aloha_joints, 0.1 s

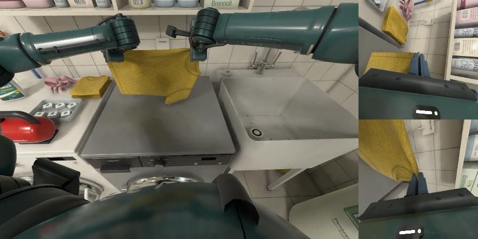R joints 109 -3 -105 69 -123 50 -18, 641 138 274, 81 30 -51, 47 19 86, 4. L joints 101 59 -96 106 30 -111 -14, 525 451 279, 40 83 -39, 47 18 86, 3. Torso joints 390. Base. Head 18 47. Camera 105 24 467, 65 21 -74, 31 -95 0
[1.761, 1.030, -1.667, 1.857, 0.525, -1.933, -0.242, 0.03, 1.902, -0.048, -1.833, 1.210, -2.139, 0.871, -0.319, 0.03, 0.390, 0.000, 0.000, 0.000, 0.310, 0.826]

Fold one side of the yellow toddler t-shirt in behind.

[1.739, 1.051, -1.665, 1.910, 0.542, -1.957, -0.219, 0.00, 1.904, -0.023, -1.845, 1.280, -2.137, 0.893, -0.284, 0.00, 0.390, 0.000, 0.000, 0.000, 0.310, 0.826]
